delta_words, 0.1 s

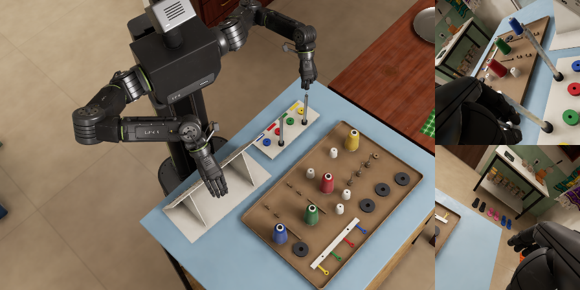R -145 1336 713, 0 100 0, 50 0 -87, 81, tips 13 -10 103, 18 89 104, 3 90 105, -11 90 102, -24 88 86. L 181 1562 1242, 0 100 -1, -8 1 100, 5, tips 13 -30 104, 20 -46 105, 5 -50 105, -9 -35 47, -18 -35 42. Base. Camera 1763, -9 84 53, 99 11 0

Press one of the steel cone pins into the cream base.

R right 1 down 1 near 1 tipaway 0 L left 3 down 65 away 2 cw 1 tipleft 1 close 5t500486494i499505498m500509496r500500500l501501501
